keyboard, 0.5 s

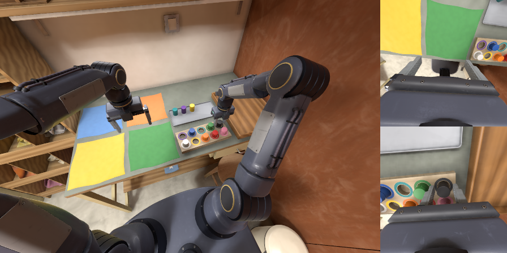R 168 625 499, 0 100 0, 94 0 33, 46. L -223 445 342, 0 100 0, 94 0 34, 110. Base. Camera 673, 0 80 60, 100 0 0

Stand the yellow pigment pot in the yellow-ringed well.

R> a4 r41 w3
